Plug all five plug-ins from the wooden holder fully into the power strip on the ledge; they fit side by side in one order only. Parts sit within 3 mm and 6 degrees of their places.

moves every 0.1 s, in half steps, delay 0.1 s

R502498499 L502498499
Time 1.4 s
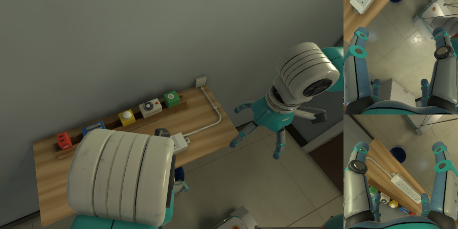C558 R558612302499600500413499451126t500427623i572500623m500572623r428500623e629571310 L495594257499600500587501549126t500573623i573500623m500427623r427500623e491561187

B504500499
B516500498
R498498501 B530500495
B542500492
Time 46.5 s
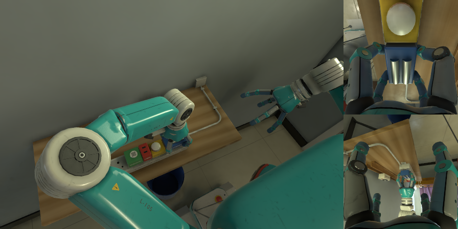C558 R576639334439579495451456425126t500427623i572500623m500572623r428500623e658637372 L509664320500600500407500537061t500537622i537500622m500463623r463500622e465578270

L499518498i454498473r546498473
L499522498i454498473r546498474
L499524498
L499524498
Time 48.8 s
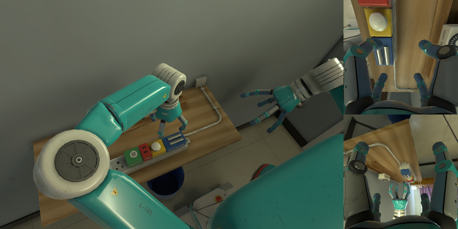C558 R576639334439579495451456425126t500427623i572500623m500572623r428500623e658637372 L502650331500600500407500536083t500548623i548500623m500452623r452500623e466576269

L449504579
L457502570501498502500
L465502552501498502500
L477500535
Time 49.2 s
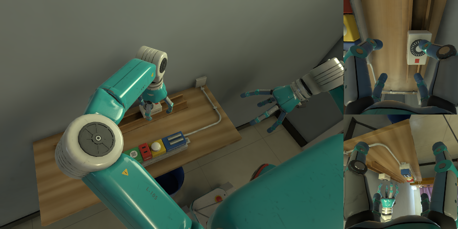C558 R576639334439579495451456425126t500427623i572500623m500572623r428500623e658637372 L491651348500600499406500534083t500548623i548500623m500452623r452500623e469582278

L488498517
hold
hold
hold
L495514507
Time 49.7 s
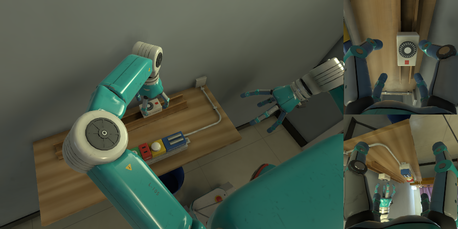C558 R576639334439579495451456425126t500427623i572500623m500572623r428500623e658637372 L489651351499600500406500533083t500548623i548500623m500452623r452500623e470584282

L490530516
L490538516
L495536509502498499500
L500534503
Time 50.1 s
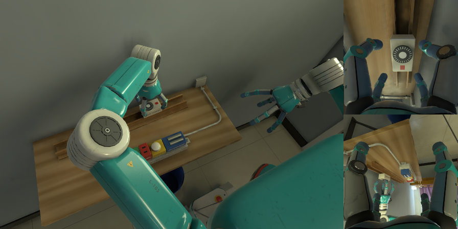C558 R576639334439579494451456425126t500427623i572500623m500572623r428500623e658637372 L487657354499600500406500533083t500548623i548500623m500452623r452500623e471587284

L500528500
L502516499
L502504499
hold
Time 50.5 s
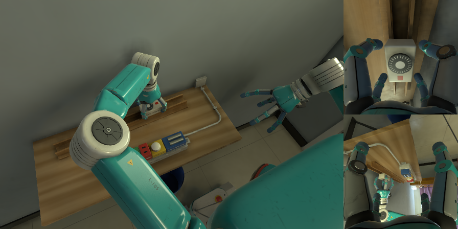C558 R576639334439579494451456425126t500427623i572500623m500572623r428500623e658637372 L487663354500600500405500532083t500548623i548500623m500452623r452500623e470590285

hold
Lt500495501i496500500m500504500r504500500
Lt500487501i488500500m500512500r512500500
Li488500500m500512500r512500500
Lt500488500i488500500m500512500r512500500
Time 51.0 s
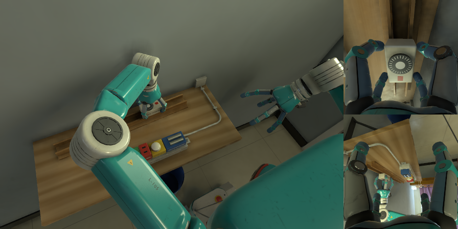C558 R576639334439579495451456425126t500427623i572500623m500572623r428500623e658637372 L487663355500600500405500532070t500541624i542500623m500457623r458500623e470591286

Lt500498499i499500500m500501500r502500500
Lt500485496i479500495m500521495r520500495
Lt500471488i461500483m500539483r538500483
Lt500463481i450500471m500550471r548500471
L500492497i452500472m500548472r547500472
L500474497t500465483m500547473r546500473
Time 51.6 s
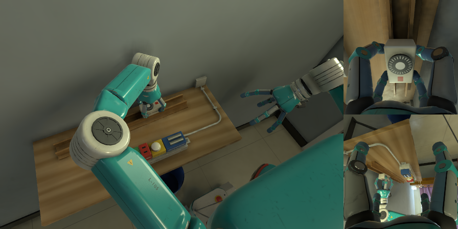C558 R576639334439579494451456425126t500427623i572500623m500572623r428500623e658637372 L487663354500600500405500532060t500536623i538500623m500462623r464500622e470591286

L500450497i453500473
L501424492
L496412480500502500500
L482428447
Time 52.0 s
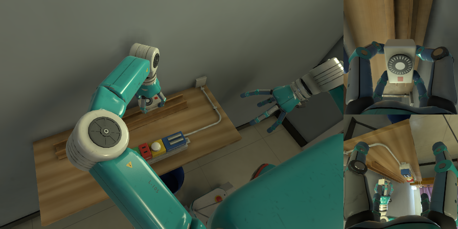C558 R576639334439579494451456425126t500427623i572500623m500572623r428500623e658637372 L487652353500600500405500533060t500536622i538500623m500462623r464500622e470587283

L468456415500502500500
L460478396500502500500e452474402
L459488391500502500500
L462490391500504500500
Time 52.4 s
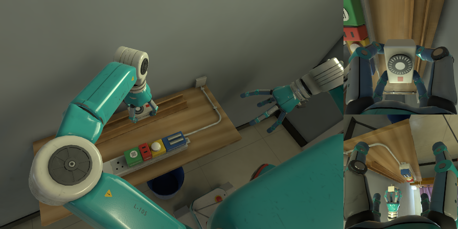C558 R576639334439579494451456425126t500427623i572500623m500572623r428500623e658638372 L479644336500600501406500534060t500536622i538500623m500462623r464500622e463580268

L461490394
L462492401497502500500
L467492410497502500500
L475492432
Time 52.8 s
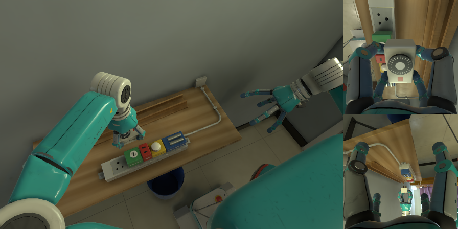C558 R576639334439579494451456425126t500427623i572500623m500572623r428500623e658638372 L471642314500600501407500536060t500536622i538500623m500462623r464500622e455580245

L484494456500502500500
L492496478
hold
L502496499
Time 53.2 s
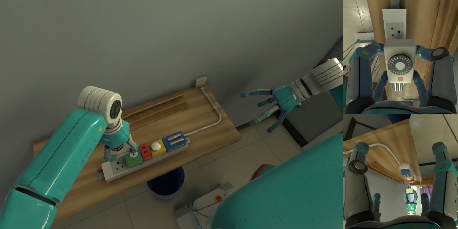C558 R576639334439579494451456425126t500427623i572500623m500572623r428500623e658638372 L468642306500600501407500537060t500536622i538500623m500462623r464500622e452583234

hold
L500498497
L488506486
L475516476
L466524469
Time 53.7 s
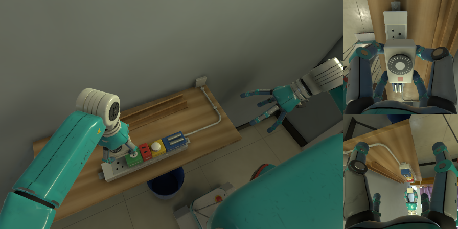C558 R576639334439579494451456425126t500427623i572500623m500572623r428500623e658637372 L466643304500600500407500537060t500536622i538500623m500462623r464500622e452583233

L466530469
L477536475
L488544486e496508493
L496544495
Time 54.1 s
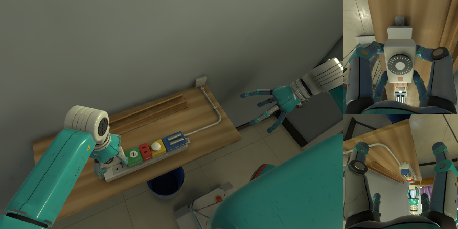C558 R576639334439579495451456425126t500427623i572500623m500572623r428500623e658637372 L460651298500600500407500537060t500536622i538500623m500462623r464500622e451588226

L500536500m501547473
L502526499m501547473
L500514497m501547473
L500510497m501547473
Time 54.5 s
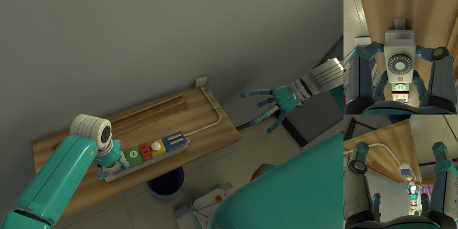C558 R576639334439579495451456425126t500427623i572500623m500572623r428500623e658637372 L459658298500600500407500537060t500536622i538500623m500462623r464500622e450589227

L502508499m501547473
Lm502547473
L502500499m502547473
Lm502547473
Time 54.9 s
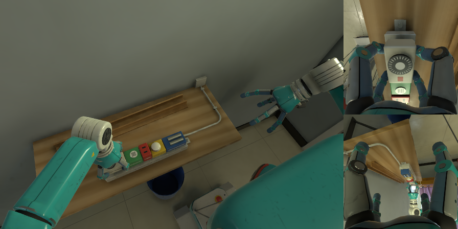C558 R576639334439579495451456425126t500427623i572500623m500572623r428500623e658637372 L459660298500600500407500537060t500536622i538500623m500462623r464500622e450589228

Lm502547473
Lm502547473
L500502500m502547473
L500508500m502547473
L500512500m502547473
L500514500m502547473
L500514500m502547473
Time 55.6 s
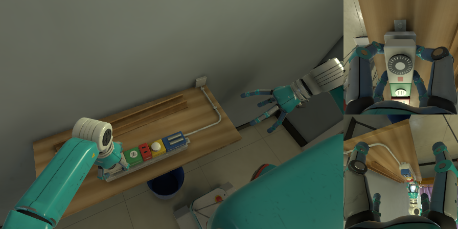C558 R576639334439579495451456425126t500427623i572500623m500572623r428500623e658637372 L459661298500600500407500537060t500536622i538500623m500462623r464500622e449589228

L500514500m502547473
L500518500m502547473
L500522500m502547473
L500524500
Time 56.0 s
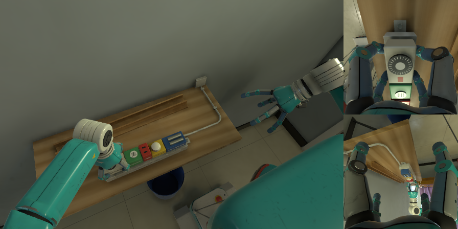C558 R577639334439579495451456425126t500427623i572500623m500572623r428500623e658637372 L459662298500600501407500537060t500536622i538500622m500462622r464500622e449590228

L501524502
L500524500
L500530500
L500498500
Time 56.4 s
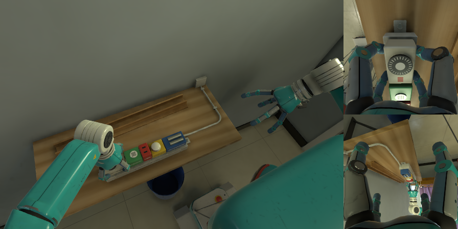C558 R577639334439579495451456425126t500427623i572500623m500572623r428500623e658637372 L459663298499600501407499537060t500536622i538500622m500462622r464500622e449590228

hold
hold
L500500500
hold
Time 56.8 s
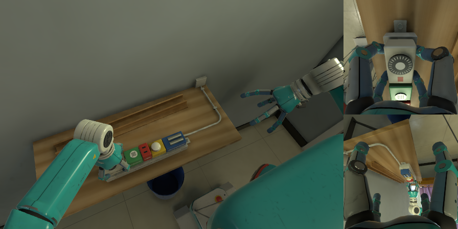C558 R576639334439579495451456425126t500427623i572500623m500572623r428500623e658637372 L459663298500600500407500537060t500536622i538500622m500462622r464500622e449590228

hold
L500502500t500481494i473500491m500527491r526500491
Lt500501500i499500500m500501500r501500500
Lt500501500i501500500m500499500r499500500
L500496500t500502500i502500500m500498500r498500500
L500476500t500503500i502500500m500497500r497500500
L502452499t500508500i507500500m500493500r492500500
L502420499t500515500i513500500m500487500r486500500
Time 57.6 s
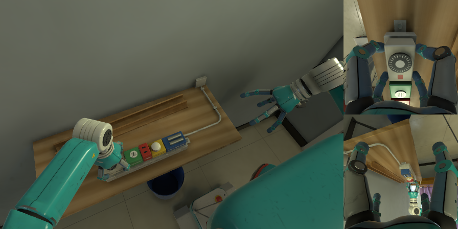C558 R576639334439579494451456425126t500427623i572500623m500572623r428500623e658637372 L459661298500600500407500537069t500540623i542500623m500458623r460500623e449590228

L502400499t500512500i512500500r488500500
L502396496t500506500i506500500m500494500r493500500
L503402495i501500500m500499500
L502424496e510478499
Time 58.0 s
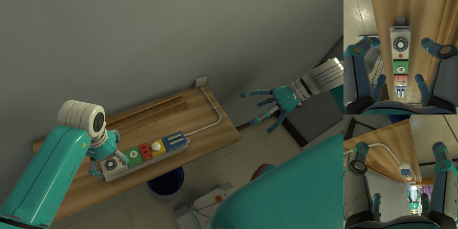C558 R576639334439579495451456425126t500427623i572500623m500572623r428500623e658637372 L460640298500600501407499537092t500552623i553500623m500447623r448500623e451587225

L502448496
L500474497
L500490497
hold
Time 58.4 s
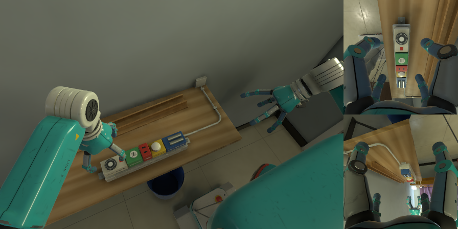C558 R576639334439579495451456425126t500427623i572500623m500572623r428500623e658637372 L460631297500600500407500537091t500552623i552500623m500448623r448500623e452584225

hold
hold
hold
hold
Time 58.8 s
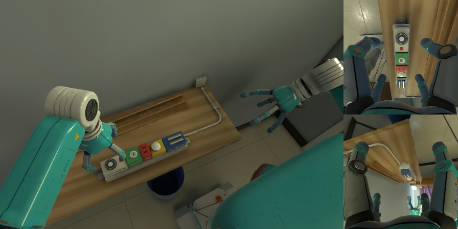C558 R576639334439579495451456425126t500427623i572500623m500572623r428500623e658637372 L460631297500600500407500537091t500552623i552500623m500448623r448500623e452584225

hold
hold
hold
hold
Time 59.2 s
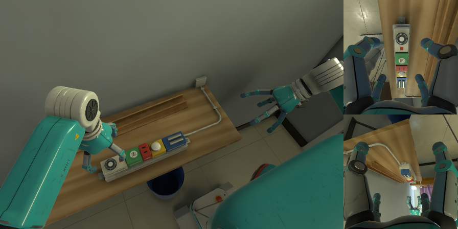C558 R576639334439579495451456425126t500427623i572500623m500572623r428500623e658637372 L460631297500600500407500537091t500552623i552500623m500448623r448500623e452584225

done
